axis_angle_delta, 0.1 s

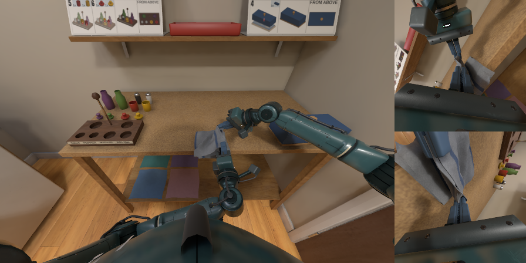R 571 -110 97, 43 63 -65, 1 72 70, 2. L 465 -104 87, 100 -5 0, -2 -32 -95, 3. Base. Head 0 41. Camera 113 0 471, 75 0 -66, 0 -100 0

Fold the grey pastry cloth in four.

right position: 0.1 -0.4 -0.9; rotation: 0.98 -0.17 0.03 0.8; gripper: 0.0
left position: -0.1 -0.6 -1.0; rotation: 1.00 -0.09 0.00 5.5; gripper: 0.0
base: 0.0 0.0 0.0
head: 0.1 0.0
